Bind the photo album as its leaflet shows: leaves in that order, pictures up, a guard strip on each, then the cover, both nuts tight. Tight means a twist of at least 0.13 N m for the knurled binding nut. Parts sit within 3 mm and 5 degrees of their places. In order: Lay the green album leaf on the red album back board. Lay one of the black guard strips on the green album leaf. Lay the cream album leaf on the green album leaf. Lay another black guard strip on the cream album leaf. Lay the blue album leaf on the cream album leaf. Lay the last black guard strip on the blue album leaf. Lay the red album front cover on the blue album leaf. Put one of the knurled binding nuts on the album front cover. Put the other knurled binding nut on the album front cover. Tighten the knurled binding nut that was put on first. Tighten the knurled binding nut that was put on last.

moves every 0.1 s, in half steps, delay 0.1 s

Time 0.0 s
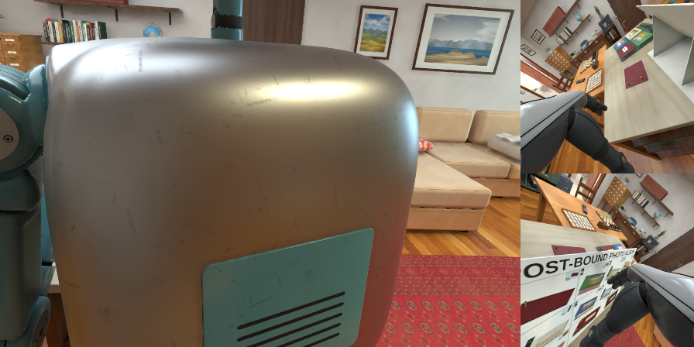C521 R486590466500600500458500591096t515488623i521606624m504606625e546588418 L411593408500600500542500409096t515512623i521394624m504394625e418595335

hold
B499499501
B498497504
B496493509
B494490513
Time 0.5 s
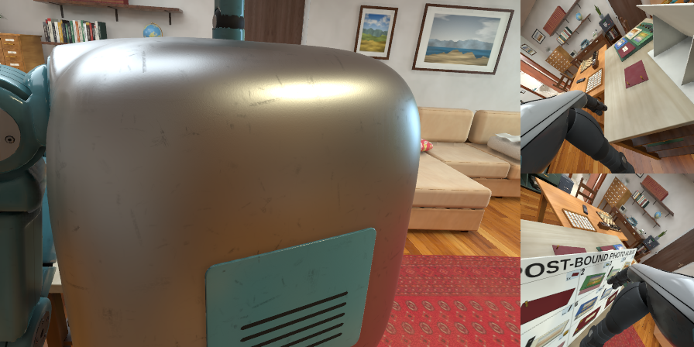C521 R486590465500600500456500590096t515488623i521606624m504606625e547588419 L411593407500600500544500410096t515512623i521394624m504394625e420595334

B491487517
B489483521
B487480526
B486477530
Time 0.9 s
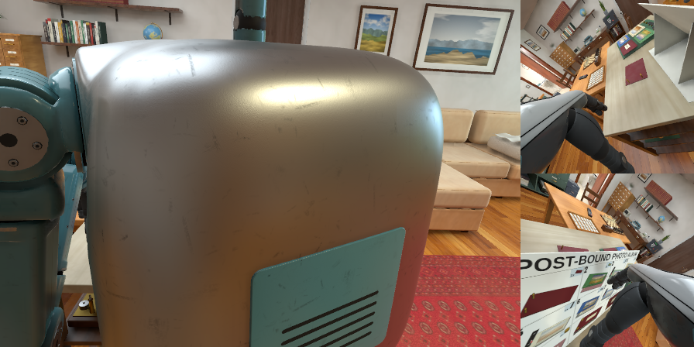C521 R487590464500600500451500587096t515488623i521606624m504606625e551588421 L416593401500600500549500413096t515512623i521394624m504394625e429595328

B484474533
B482471537
B481468541
B479465545
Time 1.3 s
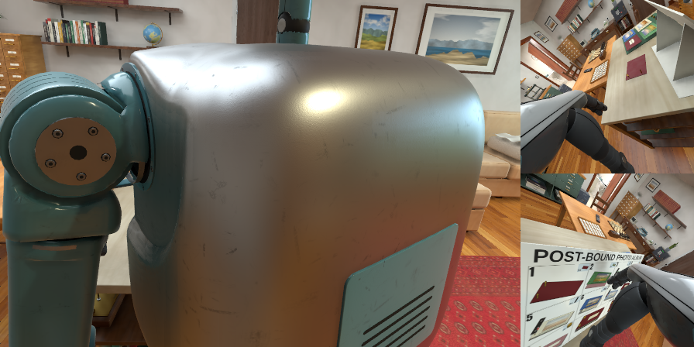C521 R488590461500600500442500582096t515488623i521606624m504606625e555588425 L424593392500600500558500418096t515512623i521394624m504394625e442595322

B477462548
B476459552
B475456555
B473454558
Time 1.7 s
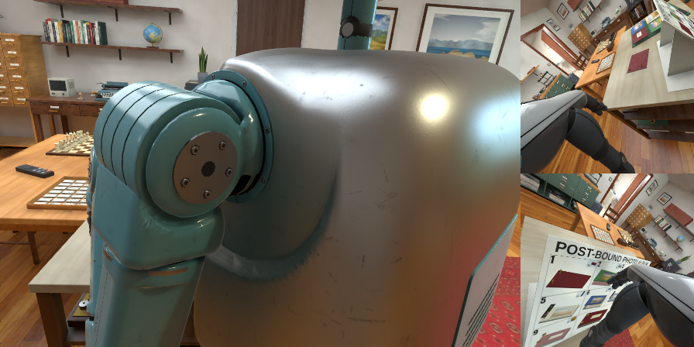C521 R491590458500600500431500572096t515488623i521606624m504606625e562588432 L438593379500600500569500428096t515512623i521394624m504394625e465595313

B472452560
B471450563
B470447566
B469445569
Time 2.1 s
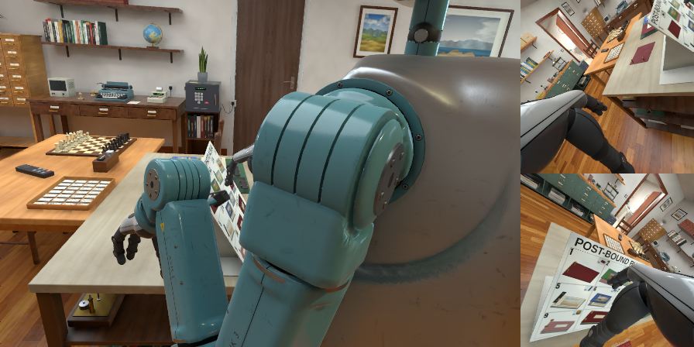C521 R496590454500600500417500555096t515488623i521606624m504606625e572588445 L461593366500600500583500445096t515512623i521394624m504394625e506595307

B468444571
B467442573
B466441574
B465439576
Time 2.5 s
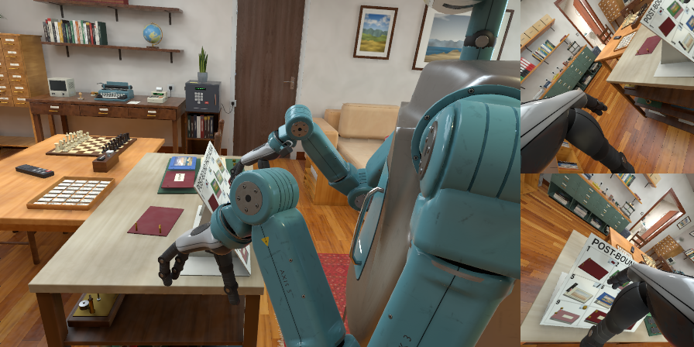C521 R502590451500600500406500535096t515488623i521606624m504606625e578588459 L488593357500600500594500465096t515512623i521394624m504394625e544595310

B465438578
B465437579
B465436579
B464436580
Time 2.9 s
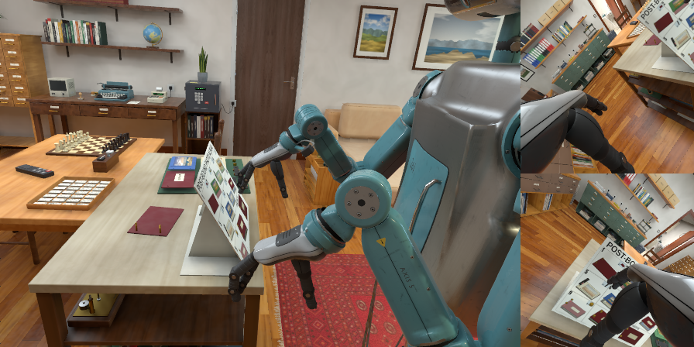C521 R508590449500600500401500515096t515488623i521606624m504606625e580588472 L514593355500600500599500485096t515512623i521394624m504394625e574595319

B464436581
B464435581
B464435581
B464435581
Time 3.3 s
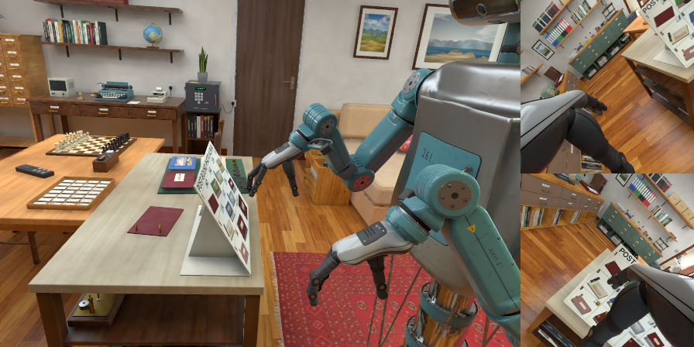C521 R515590449500600500401500489096t515488623i521606624m504606625e579588489 L544593359500600500599500511096t515512623i521394624m504394625e612595339

B464436580
B464436580
B465437579
B465438578
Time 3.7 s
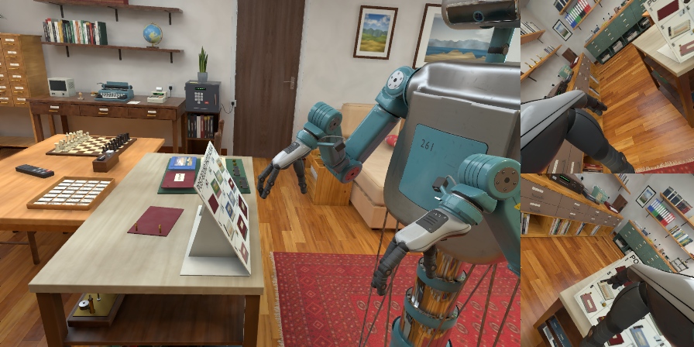C521 R523590451500600500407500462096t515488623i521606624m504606625e573588509 L576593373500600500593500538096t515512623i521394624m504394625e649595377

B466439576
B466440575
B467442573
B468443571
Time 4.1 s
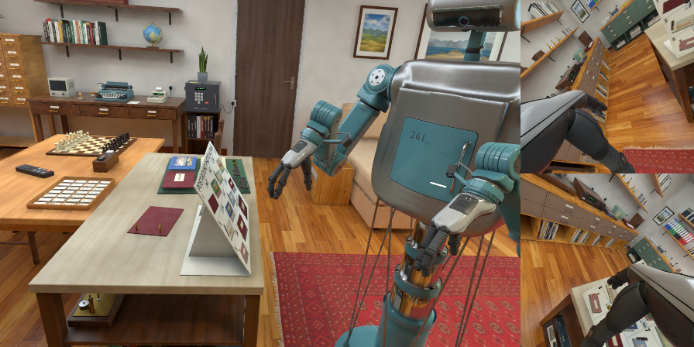C521 R528590454500600500417500444096t515488623i521606624m504606625e566588519 L596593389500600500583500556096t515512623i521394624m504394625e665595403

B469445569
B469447567
B470449564
B472451561
